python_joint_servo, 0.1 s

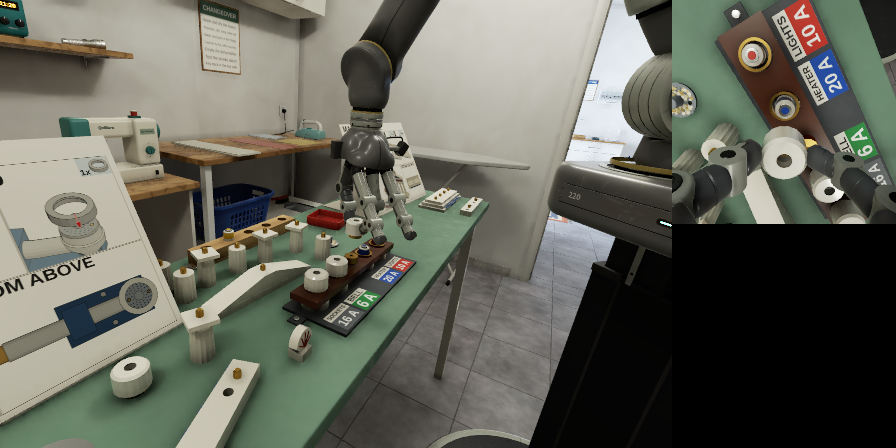R joints 31 25 -10 123 -1 37 -156, 399 -279 118, 0 0 -100, -17 98 0, 34, tips 0 -30 175, 30 126 155, 0 28 177, -30 126 156. Torso joints 840. Base. Camera 637 325 340, -29 -89 -34, -96 28 7
arm.servo_j([0.538, 0.445, -0.171, 2.154, -0.023, 0.641, -2.724])
arm.gripper.move(0.034)
arm.move_thumb(0.000, -0.030, 0.175)
arm.move_index(0.030, 0.126, 0.155)
arm.move_middle(0.000, 0.028, 0.177)
arm.move_ring(-0.030, 0.126, 0.156)
torso.move(0.840)
base.move(0.000, 0.000, 0.000)

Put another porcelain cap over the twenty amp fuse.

arm.servo_j([0.551, 0.446, -0.170, 2.166, -0.015, 0.625, -2.731])
arm.gripper.move(0.019)
arm.move_thumb(0.000, -0.017, 0.172)
arm.move_index(0.030, 0.128, 0.153)
arm.move_middle(0.000, 0.012, 0.172)
arm.move_ring(-0.030, 0.127, 0.155)
